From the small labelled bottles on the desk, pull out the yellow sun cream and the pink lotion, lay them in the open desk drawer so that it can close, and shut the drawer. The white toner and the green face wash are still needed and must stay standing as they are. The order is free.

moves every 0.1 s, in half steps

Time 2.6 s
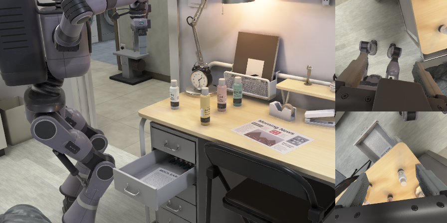C522 R470597655499600500472499596094e423546600 L468591727501600500527500404094e428550786

hold
R504504498
R509510494
R518520486501500494500
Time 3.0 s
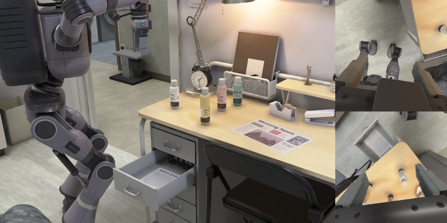C522 R471599654500600500473500596094e423546599 L468591727501600500527500404094e428550786

R528532478504500486500
R533538474505502477500
R537538471505502470500
R535532475505502470500
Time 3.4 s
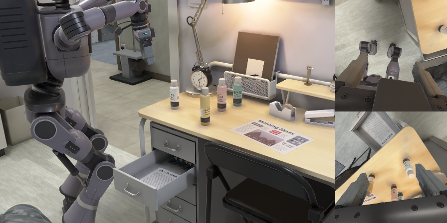C522 R479607648518598504474501596094e422558592 L468591727501600500527500404094e428550786

R532528480505502473500
R528526482506502475492
R530526483505500473500e520680498
R533528481506500471500e508670514
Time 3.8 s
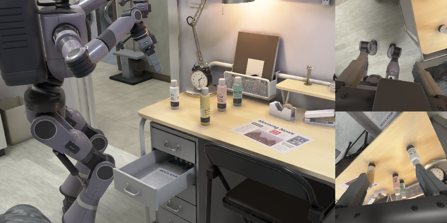C522 R486613644538592510474501597094e423589588 L468591726501600500527500404094e428550786

R534532476506504471500e484640521
R535532475506504468487
R539532472505504465478
R540534471506502464500
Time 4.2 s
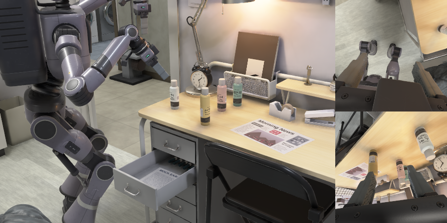C522 R494621638560579513477501597064e417617594 L468591727501600500527500404094e428550786

R539532472508502465500
R538532474508504465500e433552524
R539532475508504465500e428524509
R539530472508502465500e435514506
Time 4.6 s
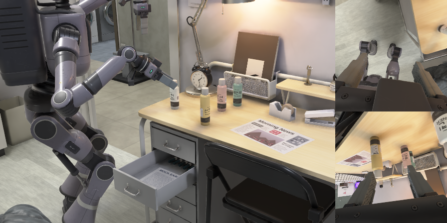C522 R502628632579560516480501598064e403629599 L468591727501600500527500404094e428550786

R539532472506502464500e443510504
R540532473508504465500e457502501
R539534475507502469500e474492496
R541536476505502477500e497482486
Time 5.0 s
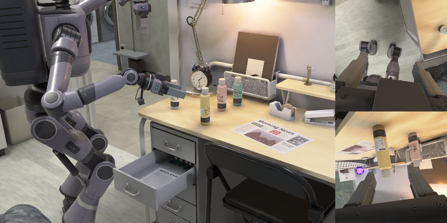C522 R511636626591538517482501598064e393630599 L468591727501600500527500404094e428550786

R537534478504502486500e512476481
R526522485e516480486
R514514492e513486491
R508506498e508494495
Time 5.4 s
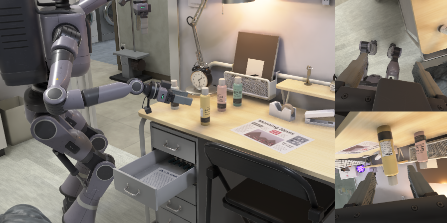C522 R516641623593534517482500598064e396625596 L468591727501600500527500404094e428550786

Re503500499
R500498500
hold
R503502499500500500497
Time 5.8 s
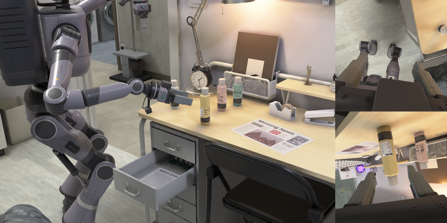C522 R516640623593534517482500598064e396625596 L468591727501600500527500404094e428550786

R513506499
R529510499e530486490
R550518503500500500496e552480488
R561522505500500500495e562490499
